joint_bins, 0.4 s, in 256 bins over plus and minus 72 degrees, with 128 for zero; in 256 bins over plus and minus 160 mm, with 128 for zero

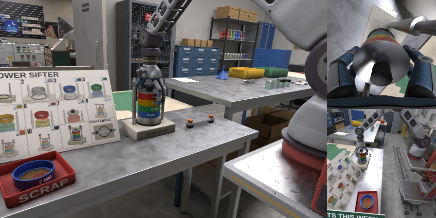R joints -6 45 88 0 46 -21, 872 65 150, 0 0 -100, 89 46 0, 95, tips 19 -56 148, 18 55 148, -18 54 148, -18 -56 147. Torso joints 482. Base. Camera 115 541 382, 77 -57 -29, -58 -81 6

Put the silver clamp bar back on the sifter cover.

128 123 127 128 133 128 218 128 126 127 128 131 127 128 130 127 128 126 127 128 128 128 128
